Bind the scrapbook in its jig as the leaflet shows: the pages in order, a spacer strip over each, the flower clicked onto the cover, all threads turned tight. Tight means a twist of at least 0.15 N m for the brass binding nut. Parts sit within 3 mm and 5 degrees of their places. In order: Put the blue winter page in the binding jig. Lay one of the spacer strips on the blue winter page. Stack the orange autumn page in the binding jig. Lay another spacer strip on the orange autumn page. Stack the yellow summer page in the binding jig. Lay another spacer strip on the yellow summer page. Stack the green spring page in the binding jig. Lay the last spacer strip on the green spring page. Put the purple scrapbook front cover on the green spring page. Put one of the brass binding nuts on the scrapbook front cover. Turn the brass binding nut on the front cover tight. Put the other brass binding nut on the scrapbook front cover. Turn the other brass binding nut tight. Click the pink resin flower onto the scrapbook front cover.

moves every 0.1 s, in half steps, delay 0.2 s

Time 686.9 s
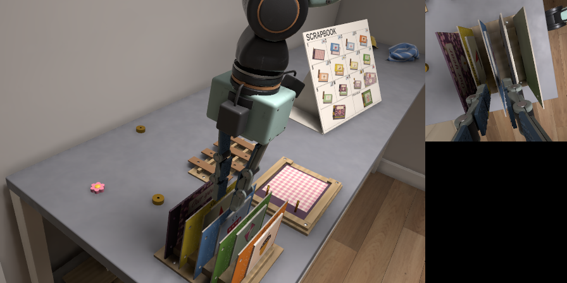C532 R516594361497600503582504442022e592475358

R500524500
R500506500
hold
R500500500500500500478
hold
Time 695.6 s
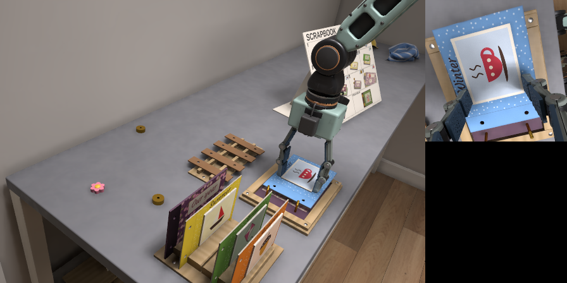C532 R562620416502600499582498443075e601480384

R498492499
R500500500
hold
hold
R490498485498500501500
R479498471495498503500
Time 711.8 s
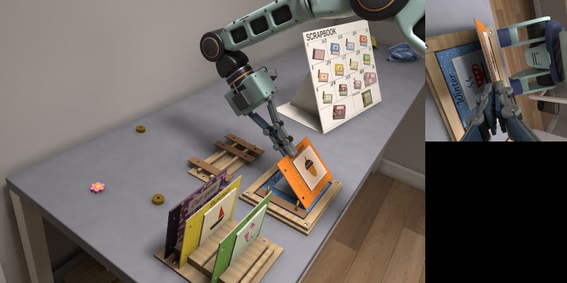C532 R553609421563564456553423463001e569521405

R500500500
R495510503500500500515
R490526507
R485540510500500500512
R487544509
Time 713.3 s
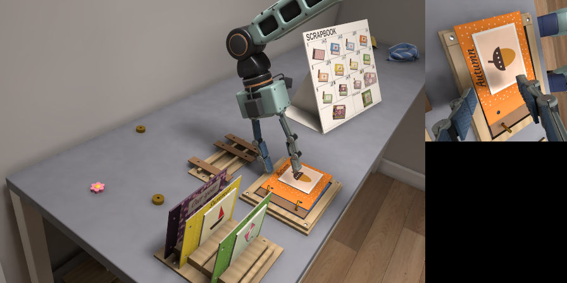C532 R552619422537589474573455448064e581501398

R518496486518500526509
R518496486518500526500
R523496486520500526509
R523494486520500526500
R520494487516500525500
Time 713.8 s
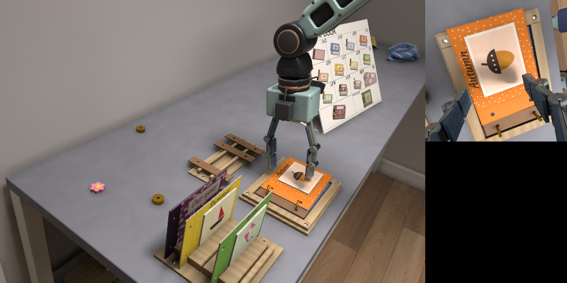C532 R556618419514598490581483443081e593487390

R512498493508500515500
hold
R498500499
hold
hold
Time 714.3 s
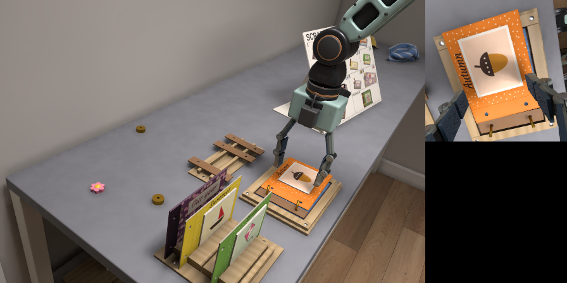C532 R560617416500600500582500442086e602478381

hold
R501518498500498500500
R503536497500496500500
R503538497
R501526498
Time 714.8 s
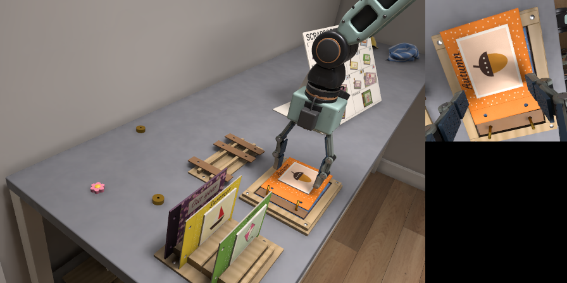C532 R560620416500600500582500443086e602479382

R500514500
hold
hold
R500502500500500500490
R500502500500500500490
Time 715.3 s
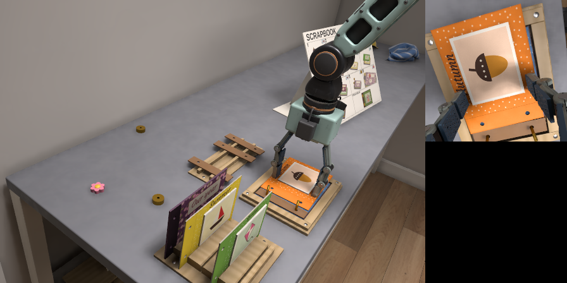C532 R560624415500600500583500444086e599481385

R500504500500500500490
R502506501500500500488
hold
hold
hold
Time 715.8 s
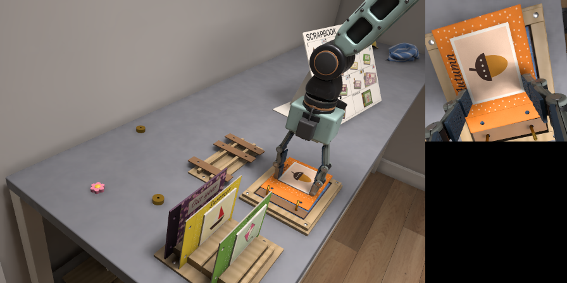C532 R560624415500600500583500444075e599481385

hold
R502492501
R502478501
R502464499500504500500
R502462499500506500500
R501476498
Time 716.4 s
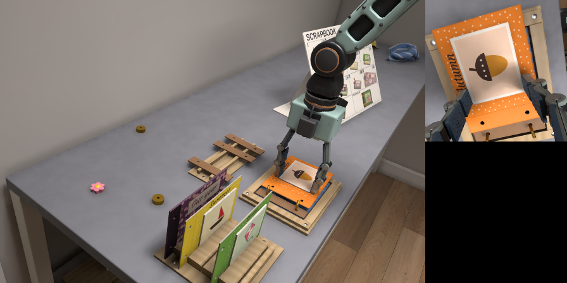C532 R561621416500600500583500444075e602479382

hold
hold
hold
hold
R488500484
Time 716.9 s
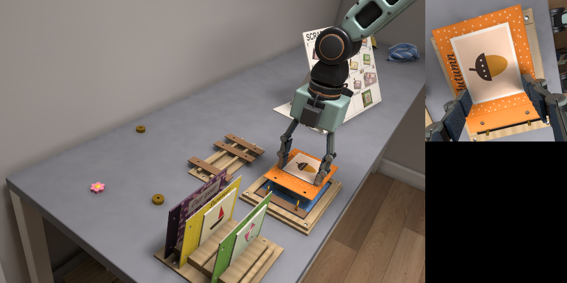C532 R561616415500600500581500442075e603478380

R480500469
R481500472
R488500484
R495504495
R499508498
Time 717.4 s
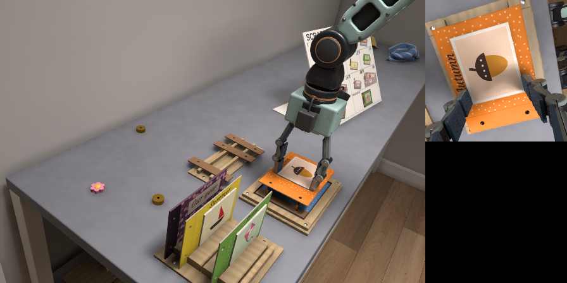C532 R557616410500600500581500442075e601477378

R500510500
R500508500
R500504500
hold
hold
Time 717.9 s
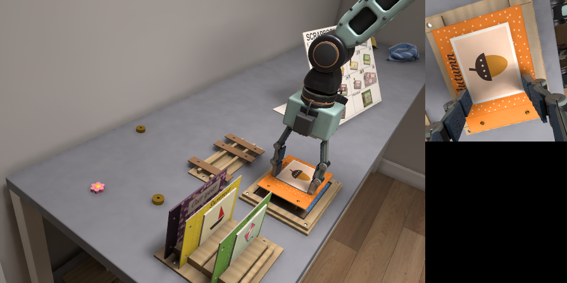C532 R557618410500600500581500442075e600478379

R500510500
R500520500
R500524500
R501522498
R500512500502502501500
R502504501502502501511
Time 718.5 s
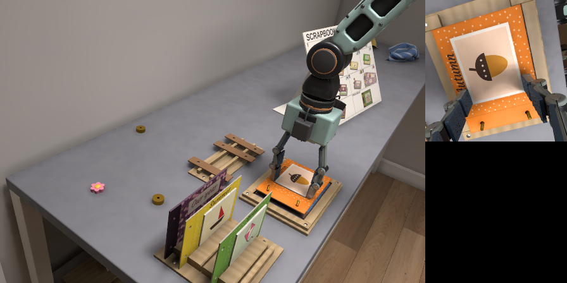C532 R557623410500600500581500442075e597480382

R502500501500500500500
hold
hold
hold
hold
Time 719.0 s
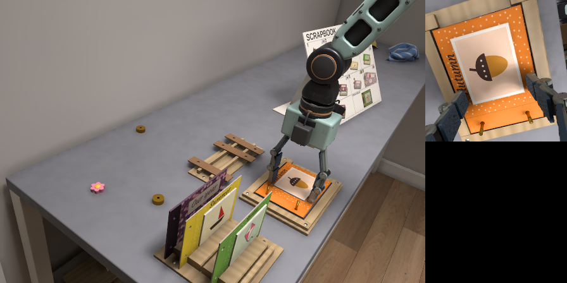C532 R557624410500600500581500441086e597480382

R498474501
R492452508500500500508
R473458530
R452478553500500500514
R442494567
R439500568500500500511
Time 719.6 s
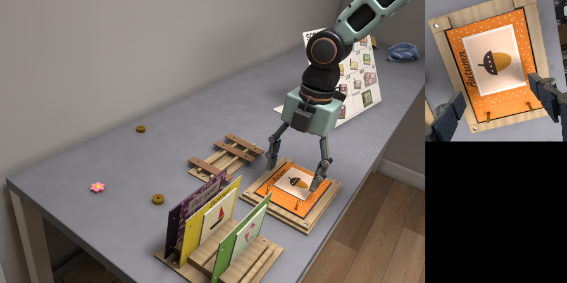C532 R554616413500600501581500441094e600479380

R439504568
R439508568500500500512
R439508568
R440510566501500502509
R449512554
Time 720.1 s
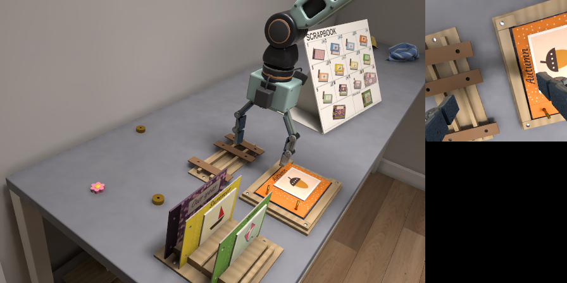C532 R538616431501600500581499441116e591489392

R464512540
R481508522
hold
hold
R500498500
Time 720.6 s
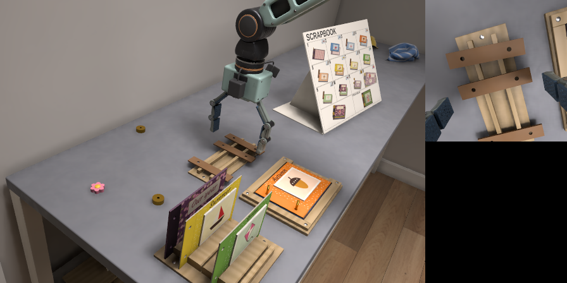C532 R527619444501600499581499441125e584500400

hold
hold
R500520500
R500538500500498500500
R500542500
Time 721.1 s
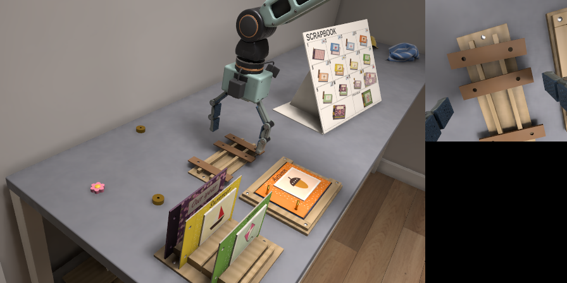C532 R527620445500600500581500441125e583500400

R500532500
R500518500
hold
hold
R500498500500500500480
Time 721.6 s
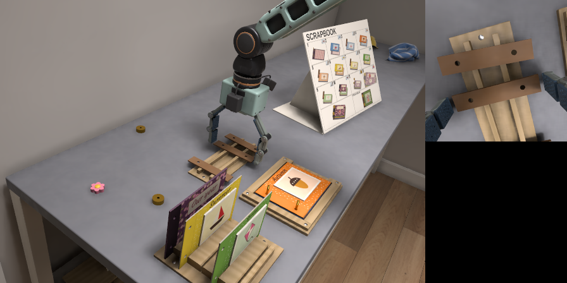C532 R526628445500600500582500442125e582504402

hold
R500500500
hold
hold
hold
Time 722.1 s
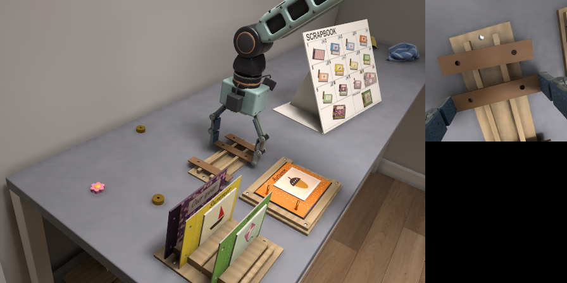C532 R526627445500600500582500442114e582504402

hold
hold
R507474491
R517450478
R537456450
R554480426
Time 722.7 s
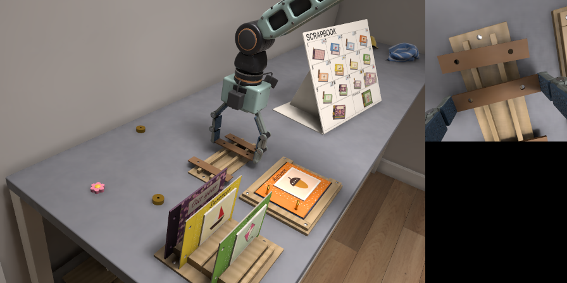C532 R527624443500600500582500442114e583502401

R562490413
R564490412
R564494412
R564498414
R557500423
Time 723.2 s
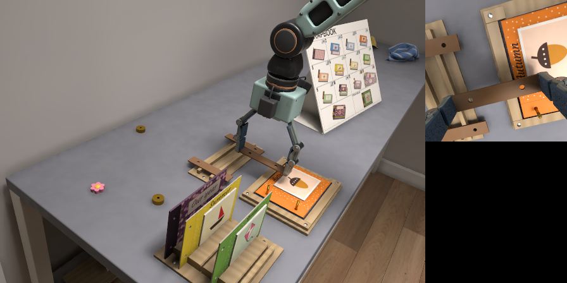C532 R545618419499600501582501442114e594483386

R547500436
R527500464
hold
R498502499
hold
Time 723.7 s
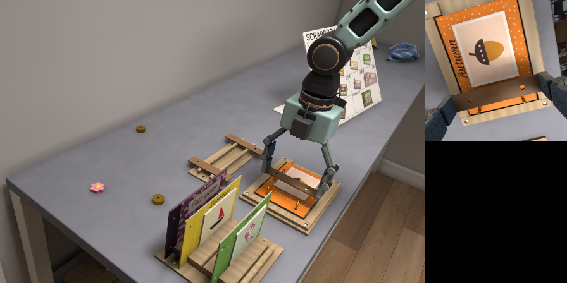C532 R555618406500600501582501442114e600478378

hold
hold
R488506482
R478510467
R478510469501500498500
R486506482
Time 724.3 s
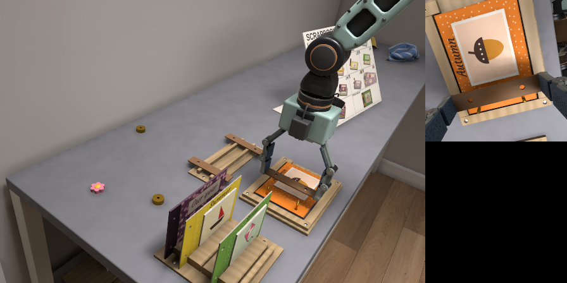C532 R553619405500600500582500442114e599478378

R496504493
R499506498498500501500
R500508500
R499508502
R500504500
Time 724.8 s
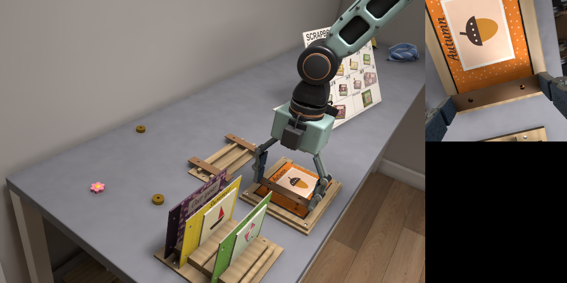C532 R550621400501600500582499442114e595479377

hold
hold
R500510500
R500520500
R500522500
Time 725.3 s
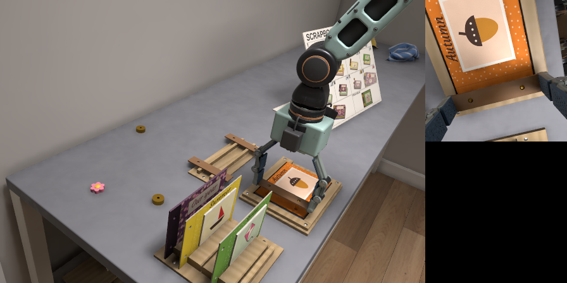C532 R550622400500600499582499442114e595480378

R500520500
R500512500
R500504500502500501511
hold
R500502500499500498500
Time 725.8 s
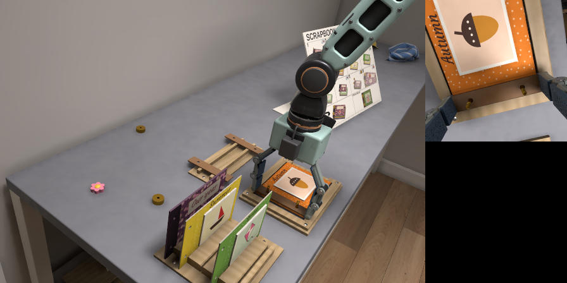C532 R550626400500600500582500442114e592482380

hold
R500500500
hold
hold
R500468500
R497434497500500500487
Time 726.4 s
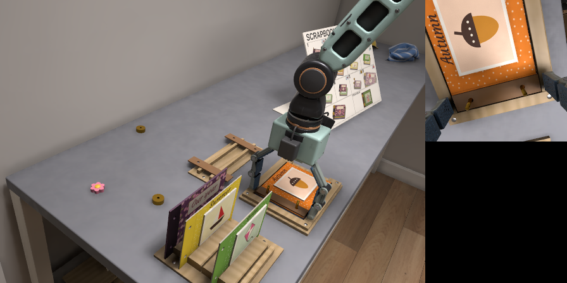C532 R550627400501600500582499442125e592482380

R488416490
R478414481500500500471
R468412472501500502500
R458412463501500502473
R447422454
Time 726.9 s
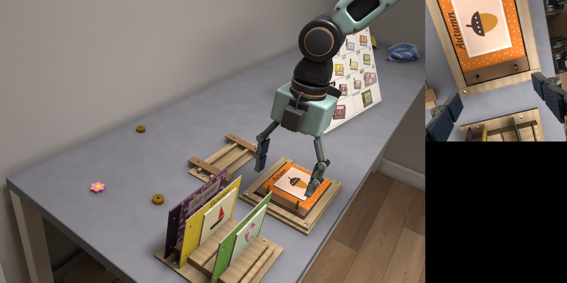C532 R547607397500600500582500442095e601475371

R436440447500500500467
R426466438499500502500
R420484432499500502474
R420494430499500502500
R422496430501500502472
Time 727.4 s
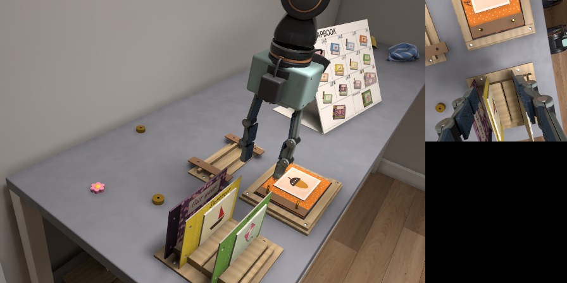C532 R530591383498600501581502442054e603472362

R423496435
R435496444
R462498466499500504500
hold
hold
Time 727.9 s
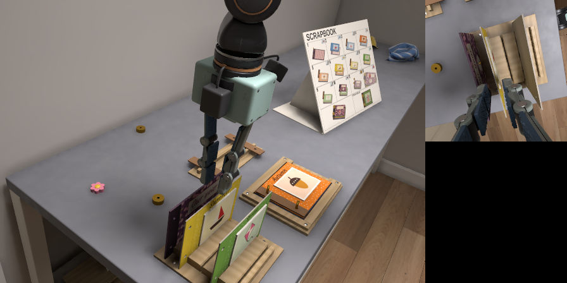C532 R510590366498600503581503442022e589477362

hold
hold
R500524500
R500548500
R500554500
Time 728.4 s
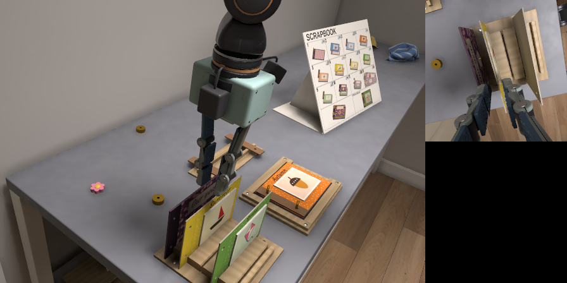C532 R509590366496600502581504442022e589477362

R499544502
R499524502
R500508500
hold
R501500498500498500478
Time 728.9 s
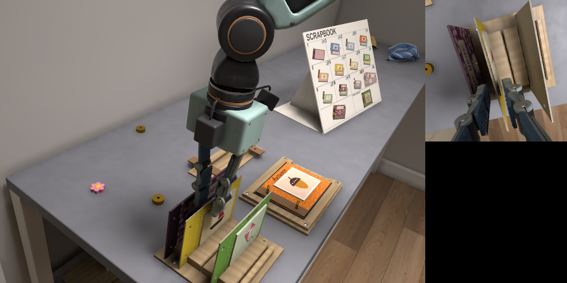C532 R509601366496600502581504442022e584480364

hold
R500500500
hold
hold
hold
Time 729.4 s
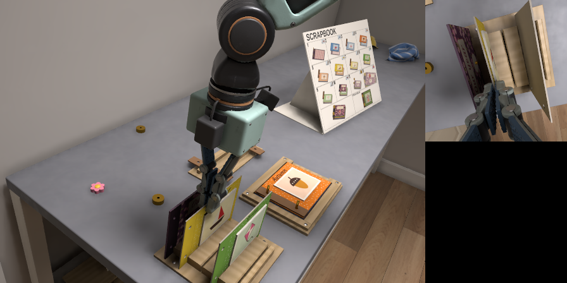C532 R509601366496600502582504443001e584480364

hold
hold
R501464502
R506434508
R526438534
R542462564
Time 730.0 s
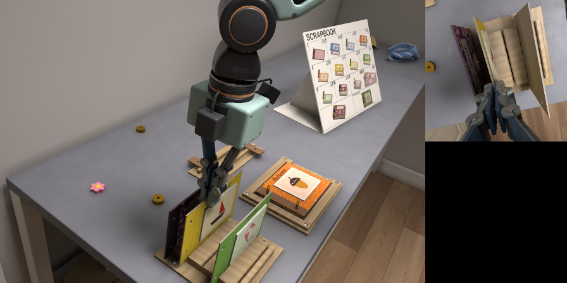C532 R509596366496600502582504442001e585479363

R554482582
R559494585
R561500588
R561500588501502496500
R560502583496500491500
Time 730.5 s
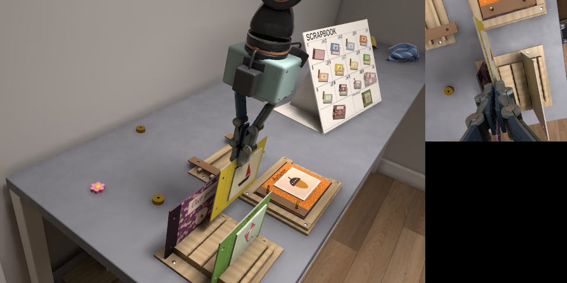C532 R523589385496600502582504443001e598474364

R556504576490500483500
R543506560484500475500
R536508543481500470500
R532510534481500470500
R532512534480500469500e450546552
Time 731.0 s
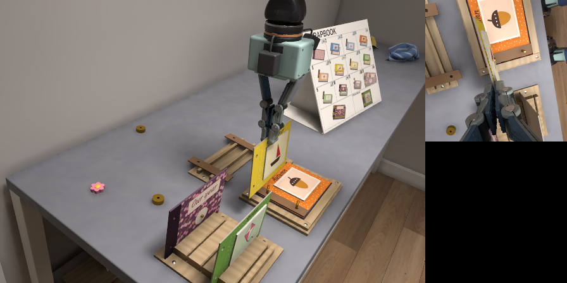C532 R538590405514599490581483443001e597478376

R532516534480500469500
R530520533480500469500
R533520532479500471500
R534522533479500471500
R534528533480498469500
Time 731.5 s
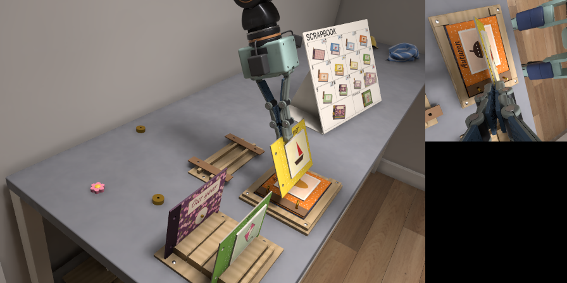C532 R547594415540587471571450450001e584493391

R527534528481498470500
R512542522483500472500
R498546514484500477500
R494542507490500485500
R498532501
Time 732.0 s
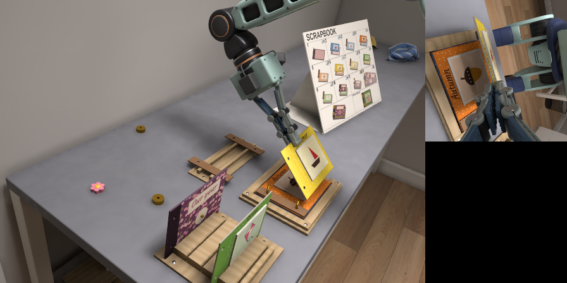C532 R553602421559568457556427461001e574511402

R500514500
R499504502
hold
R500500500
R501500498500500500510
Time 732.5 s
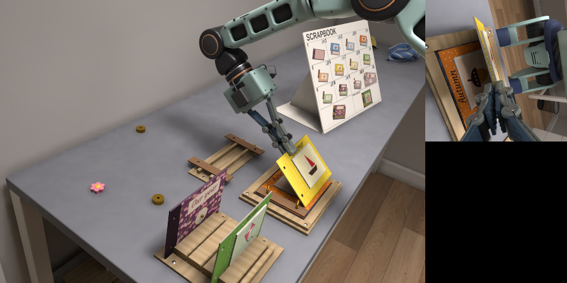C532 R552608422562564456552423463001e570522405

R502496499500500500503
R502496499500500500513
R498502501
R493514504500500500519
R489530509
R487542511500500500508
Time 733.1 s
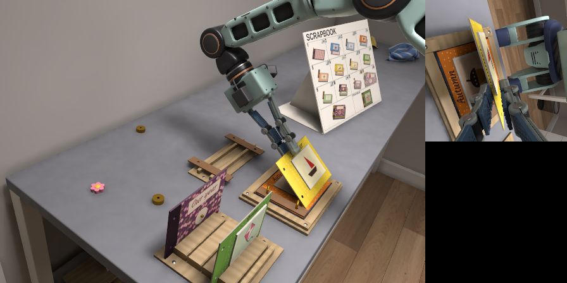C532 R552608422562564456553424463019e570521405

R487548509
R490544506501500502506
R496526501509500513500
R501506498515500521507
R505496497520500526500
